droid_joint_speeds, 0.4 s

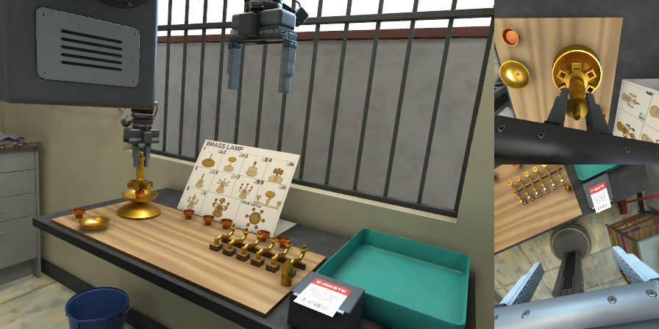R joints 122 27 -92 141 -75 28 -154, 350 -165 466, 0 0 -100, 0 -100 0, 110. L joints 94 52 -124 86 -59 4 30, 512 472 192, 0 0 -100, 100 -6 0, 26. Torso joints 931. Camera -145 -592 437, 74 65 -18, 67 -74 8

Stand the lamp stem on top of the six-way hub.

[0.01, 0.00, 0.00, 0.00, 0.00, 0.01, 0.00, 0.00, 0.02, 0.00, -0.03, 0.01, 0.02, 0.01, -2.06, 1.00, -0.004]
